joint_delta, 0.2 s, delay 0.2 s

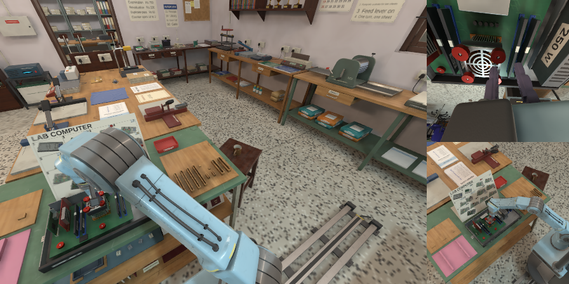R joints -37 44 -10 82 -9 64 -9, 567 309 100, 0 0 -100, 29 -96 0, 27. Torso joints 450. Base. Camera 13 139 670, 67 -41 -62, -52 -85 0

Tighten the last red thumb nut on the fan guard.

R477494500513502492524500 B500500500
